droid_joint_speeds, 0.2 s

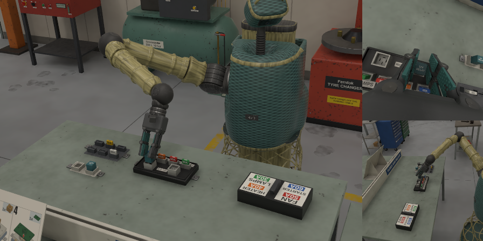R joints 139 56 51 123 77 65 73, 731 -278 95, 61 -6 -79, -10 -100 0, 27. Torso joints 427. Base. Camera 2070 420 1049, -81 -34 -48, -35 93 -5

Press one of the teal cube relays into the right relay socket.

[-0.06, 0.01, -0.02, 0.04, -0.09, -0.03, 0.07, 1.00, 0.003, 0.000, 0.000, 0.00]
